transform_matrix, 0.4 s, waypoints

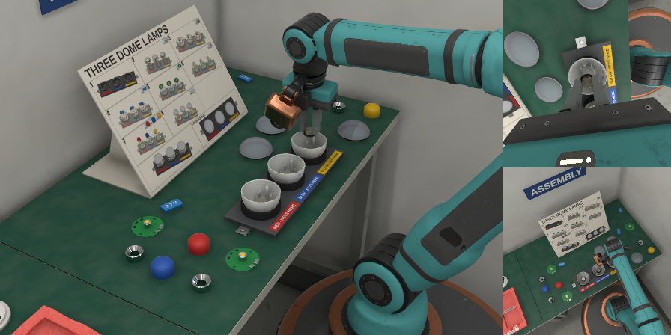R 332 3 890, 5 -13 -99, -94 -33 0, 20. Camera -503 890 1612, 63 -54 -57, -65 -76 0
matrix: 0.329 -0.943 0.047 0.332 -0.934 -0.332 -0.130 0.003 0.138 -0.001 -0.990 0.890; gripper: 0.020

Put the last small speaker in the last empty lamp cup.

matrix: 0.329 -0.943 0.047 0.334 -0.934 -0.332 -0.130 0.003 0.138 -0.001 -0.990 0.874; gripper: 0.014
